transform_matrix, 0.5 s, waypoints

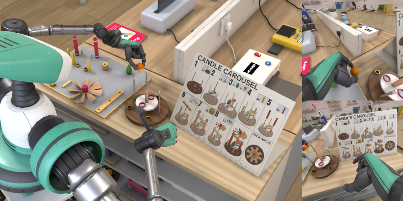R 423 -106 123, 18 65 -74, 97 -26 1, 51, tips 15 1 124, 15 92 126, 6 44 74, -10 40 66, -21 39 60. L 610 237 123, -1 -54 -84, -100 0 1, 14, tips 15 -26 124, 15 -66 125, 7 -45 62, -10 -42 56, -22 -42 51. Base. Camera -289 -935 1277, 47 57 -68, 77 -64 -1
right matrix: 0.188 0.965 0.181 0.423 0.718 -0.261 0.646 -0.106 0.670 0.008 -0.742 0.123; gripper: 0.051; thumb: 0.015 0.001 0.124; index: 0.015 0.092 0.126; middle: 0.006 0.044 0.074; ring: -0.010 0.040 0.066; little: -0.021 0.039 0.060
left matrix: 0.000 -1.000 -0.009 0.610 -0.839 0.005 -0.545 0.237 0.545 0.008 -0.838 0.123; gripper: 0.014; thumb: 0.015 -0.026 0.124; index: 0.015 -0.066 0.125; middle: 0.007 -0.045 0.062; ring: -0.010 -0.042 0.056; little: -0.022 -0.042 0.051
base: 0.000 0.000 0.000

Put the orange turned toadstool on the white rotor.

right matrix: 0.188 0.965 0.181 0.423 0.718 -0.261 0.646 -0.106 0.671 0.009 -0.742 0.124; middle: 0.006 0.044 0.075; ring: -0.010 0.039 0.066
left matrix: -0.409 -0.871 -0.271 0.580 -0.729 0.491 -0.478 0.148 0.549 0.002 -0.836 0.125; gripper: 0.000; thumb: 0.016 -0.041 0.121; index: 0.017 -0.051 0.121; ring: -0.011 -0.042 0.056; little: -0.021 -0.042 0.051
